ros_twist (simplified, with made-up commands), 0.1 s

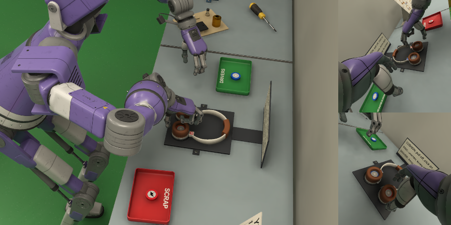R 448 -27 70, -1 0 -100, 92 40 -1, 75, tips 15 3 124, 24 90 125, 6 97 125, -10 40 65. L 448 195 127, 0 0 -100, -70 72 0, 56, tips 15 -11 124, 24 -82 125, 6 -82 125, -10 -40 66. Base. Camera 556 -1113 1274, -9 68 -73, 99 17 3

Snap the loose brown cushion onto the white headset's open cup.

right_twist: {linear: {x: 0.002, y: -0.113, z: 0.165}, angular: {x: 0.00, y: 0.00, z: 0.62}}
right_gripper: {position: 0.071}
right_thumb: {thumb_x: 0.000, thumb_y: 0.000, thumb_z: 0.000}
right_index: {index_x: 0.000, index_y: 0.000, index_z: 0.000}
right_middle: {middle_x: 0.000, middle_y: 0.000, middle_z: 0.000}
right_ring: {ring_x: 0.000, ring_y: 0.000, ring_z: 0.000}
left_twist: {linear: {x: 0.000, y: 0.000, z: 0.000}, angular: {x: 0.00, y: 0.00, z: 0.00}}
left_gripper: {position: 0.056}
left_thumb: {thumb_x: 0.000, thumb_y: 0.000, thumb_z: 0.000}
left_index: {index_x: 0.000, index_y: 0.000, index_z: 0.000}
left_middle: {middle_x: 0.000, middle_y: 0.000, middle_z: 0.000}
left_ring: {ring_x: 0.000, ring_y: 0.000, ring_z: 0.000}
cmd_vel: {linear: {x: 0.000, y: 0.000}, angular: {z: 0.00}}
